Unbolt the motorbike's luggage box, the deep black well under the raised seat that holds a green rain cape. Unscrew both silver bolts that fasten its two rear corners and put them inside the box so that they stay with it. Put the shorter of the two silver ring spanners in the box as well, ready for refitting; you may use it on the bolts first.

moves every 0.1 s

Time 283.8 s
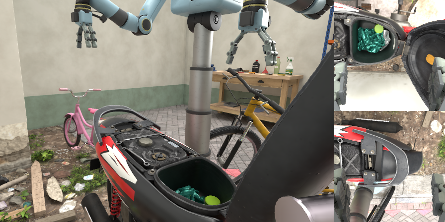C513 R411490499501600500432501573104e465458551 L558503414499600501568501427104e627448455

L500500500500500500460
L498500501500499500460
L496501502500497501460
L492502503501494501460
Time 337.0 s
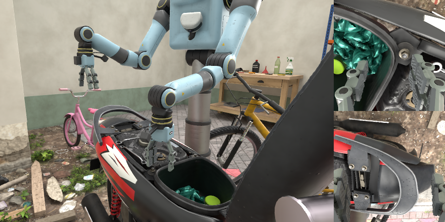C513 R411533500501600500432501573104e465502551 L497585419500600505415497552060e552505466

L511506511
L501507493
L496504481
L491500475
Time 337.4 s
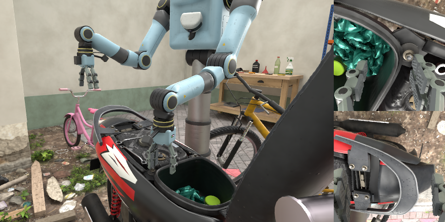C513 R411533500501600500432501573104e465502551 L496587416500600506415497552062e552505466

L488501470
R500500499 L488498481
L490494495
L502493514
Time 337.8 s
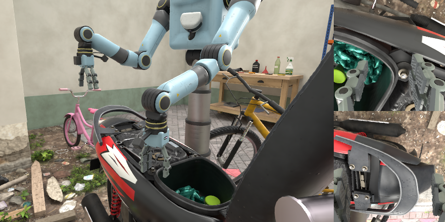C513 R411534499501600500432500573104e465502551 L492586411500600506415497552060e544497458

L518495532
L523498530
R501499500 L513504515
L502507497
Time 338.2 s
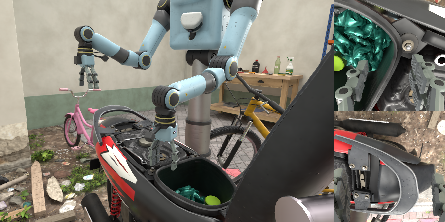C513 R411533500501600500432501573104e465502551 L498586420500600505415497552060e555507470

L497505484
R500500500 L492501476
L488501470
R500500500 L488499477
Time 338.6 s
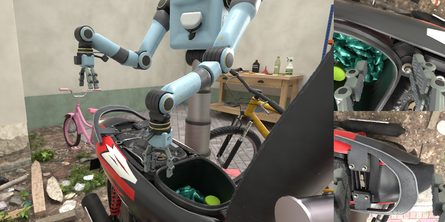C513 R411533500500600500432501573104e465502551 L494588411500600506415497553062e547500460

L489495492
L499493511
L515494529
R501499501 L523497532
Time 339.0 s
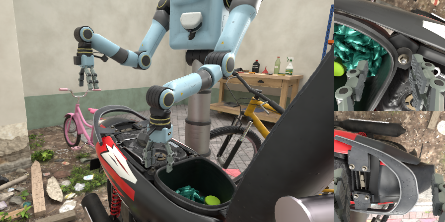C513 R411534499501600500432501573104e465502551 L495585416500600506415497552060e550503464

L515503518
L504507500
L498506486
R500500500 L494502478
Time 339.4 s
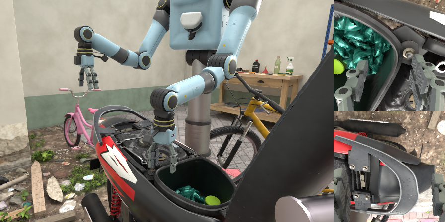C513 R411534499501600500432501573104e465502551 L497587417500600506415497552062e553506467

L489500471
L487499474
R500500499 L488496490
L492494502
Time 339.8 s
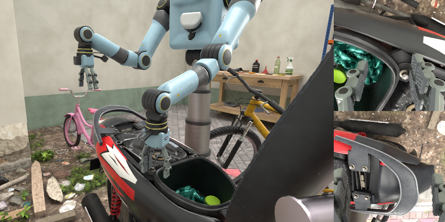C513 R411534499501600500432500573104e465502551 L492586410500600506415497552060e544497457

L496495505
hold
R501500500
hold
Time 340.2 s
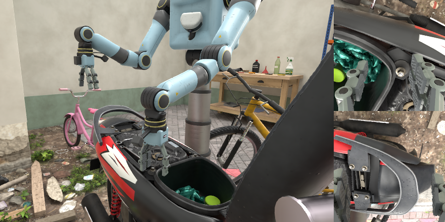C513 R411534499501600500432501573104e465502551 L491586411500600505415497552060e545498459

L505499506
L516498522
R500499501 L524498531
L518503521
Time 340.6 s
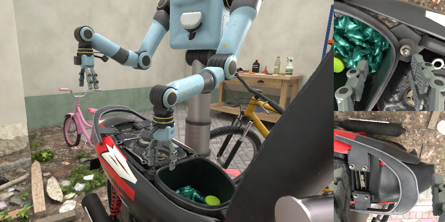C513 R411533500501600500432501573104e465502551 L498585420500600505415497552060e553506468

R500499500 L506507504
L498506488
L495502478
L491501472
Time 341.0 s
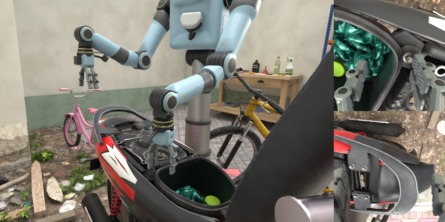C513 R411533500501600500432501573104e465502551 L497587416500600506415496552062e552504465

L488500472
L489497486
R500500499 L493494502
L508493522
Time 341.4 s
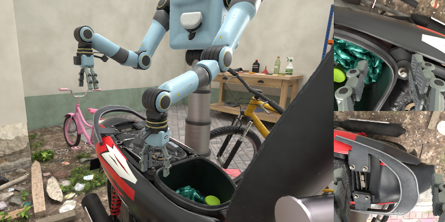C513 R411534499501600500432500573104e465502551 L492586412500600506415497552060e545498459

L521495534
R501499501 L519501525
L508506507
R500500499 L500506490
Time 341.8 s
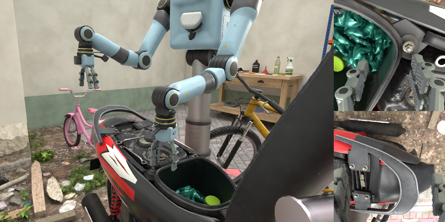C513 R411533499501600500432501573104e465502551 L498587419500600505415497552060e555507469

L496503480
L491501473
L488501470
R500500499 L488498483
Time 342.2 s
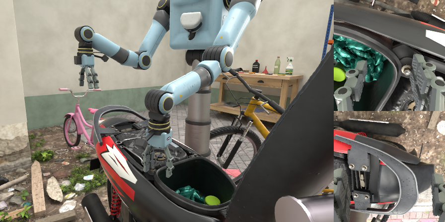C513 R411533500500600500432501573104e465502551 L493587411500600507415496553062e547499459

L491494498
L505493519
R501499501 L520495534
L521500528
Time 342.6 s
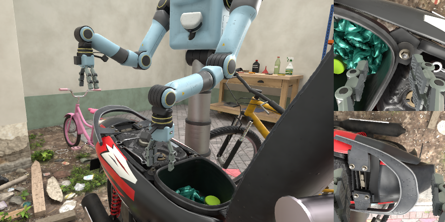C513 R411533500501600500432501573104e465502551 L497585419500600505415497552060e552505466

L511505511
L501507493
L497504481
R500500500 L492501475
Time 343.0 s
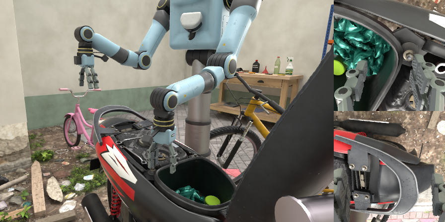C513 R411533500501600500432501573104e465502551 L497587416500600506415496553062e553505466

L488501470
L488498479
R500500499 L489495494
L502494516
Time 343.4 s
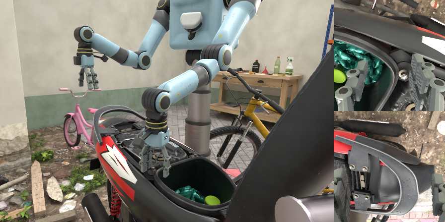C513 R411534499501600500432500573104e465502551 L492586411500600506415497552060e545497458

L518494532
R501499501 L523498530
L513504515
R500500499 L502507497
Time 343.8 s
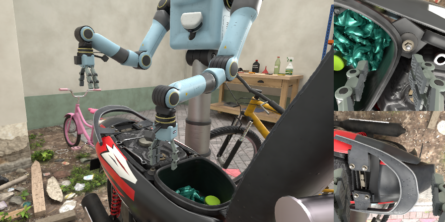C513 R411533499501600500432501573104e465502551 L498586420500600505415497552060e555507470

L497505483
L493501476
L489501470
L488499477
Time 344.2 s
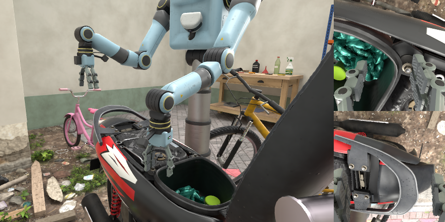C513 R411533500500600500432501573104e465502551 L495587413500600507415497553062e548500460

R500500499 L489495492
L499494511
L515494529
R501499502 L523497532
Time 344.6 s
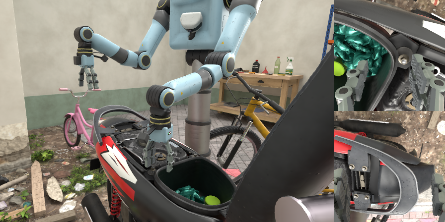C513 R411534499501600500432501573104e465502551 L496585418500600505415497552060e550503464

L515503518
L504507500
L498506486
L494502477
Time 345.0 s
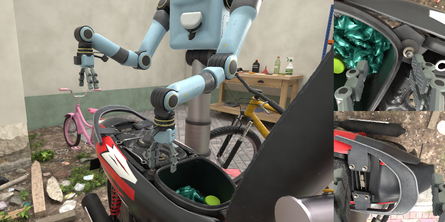C513 R411533500501600500432501573104e465502551 L497587417500600506415496553062e553506467

L489501470
L488500474
R500500499 L489496490
L496493507
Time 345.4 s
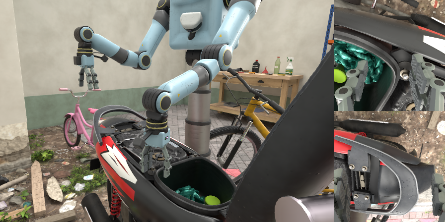C513 R411534499501600500432500573104e465502551 L492586410500600506415497552060e545497457

L511493526
R501499501 L522496533
L518502521
L507507504
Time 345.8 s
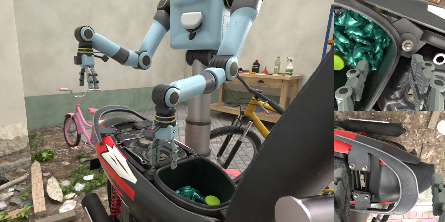C513 R411533500501600500432501573104e465502551 L499585420500600505415497552060e555507470

L499506488
R500500500 L495503478
L490501471
L488500473
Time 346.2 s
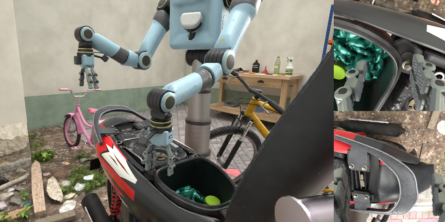C513 R411533500500600500432501573104e465502551 L495587413500600507415496553062e549501461

R500500499 L489497486
L493494502
L508493523
L522495535
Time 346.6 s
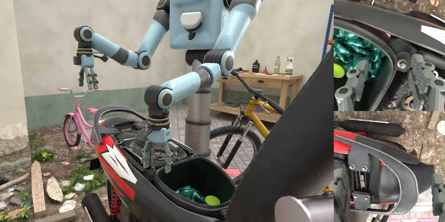C513 R411534499501600500432501573104e465502551 L495584416500600506415497552060e549502463

R501499501 L520501525
L508506506
L499506488
L495503479
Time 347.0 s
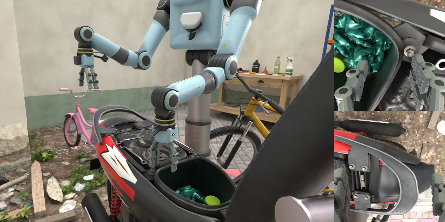C513 R411533499501600500432501573104e465502551 L498586418500600506415497552061e554506467

L490501472
L488501471
R500500499 L488497484
L490494498
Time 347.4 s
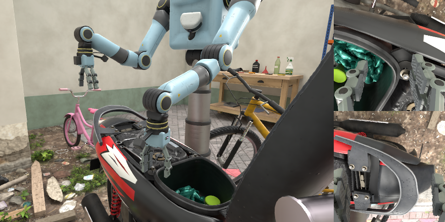C513 R411534499501600500432500573104e465502551 L492586410500600506415497552060e545497457

R501499501 L494494504
hold
R500500500
L500500500
